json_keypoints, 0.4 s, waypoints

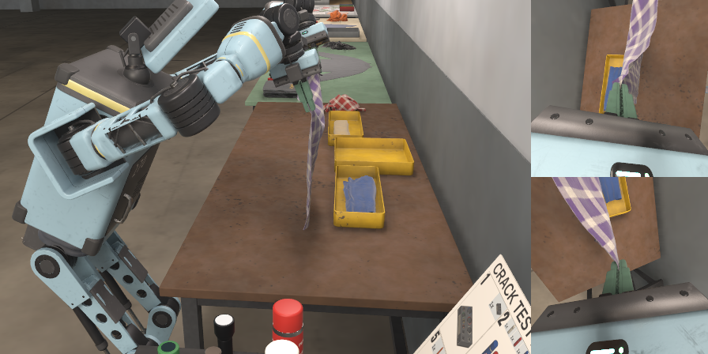R 572 -116 375, 34 7 -94, 94 -5 34, 2. L 577 186 404, 28 -48 -83, -93 8 -36, 2. Base. Camera 633 -1402 701, -12 92 -37, 99 12 -1
{"right": {"points": [531.3, -125.1, 487.0, 562.2, -115.7, 370.9, 582.8, -116.7, 378.4]}, "left": {"points": [543.0, 243.3, 504.3, 566.7, 186.9, 400.4, 587.4, 185.2, 408.5]}, "base": [0.0, 0.0, 0.000]}

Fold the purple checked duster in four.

{"right": {"points": [540.2, -123.2, 505.8, 572.0, -122.9, 389.6, 590.8, -122.9, 396.5]}, "left": {"points": [543.8, 245.7, 495.8, 570.3, 185.4, 394.9, 589.0, 185.4, 401.9]}, "base": [0.1, 0.0, 0.000]}
